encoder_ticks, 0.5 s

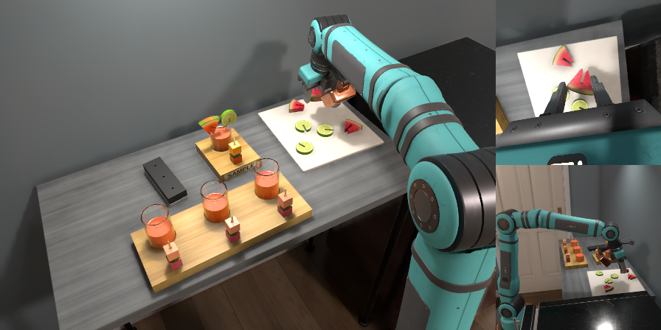R joints 8 5 95 0 62 161, 771 -94 968, 31 -3 -95, 18 -98 9, 45. Base. Camera -83 330 1625, 69 -18 -70, -29 -96 -5
2135,2103,3125,2053,2755,3880,45,0,0,2048

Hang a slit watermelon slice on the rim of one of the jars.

1959,1996,3207,1830,2742,3670,43,0,0,2048
